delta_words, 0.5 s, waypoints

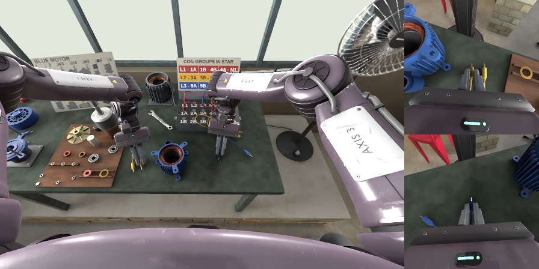R 70 573 323, -11 80 -59, -98 0 19, 9. L -230 573 281, 17 77 -62, -96 0 -27, 9. Base. Head 2 55. Camera 589, 0 82 58, 100 0 0

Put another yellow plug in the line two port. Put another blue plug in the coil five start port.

R right 1 up 62 away 7 tipaway 8 ccw 2 tipleft 3 close 8 L right 7 up 64 away 11 tipaway 9 cw 2 tipright 3 close 8 B500500500 E500500
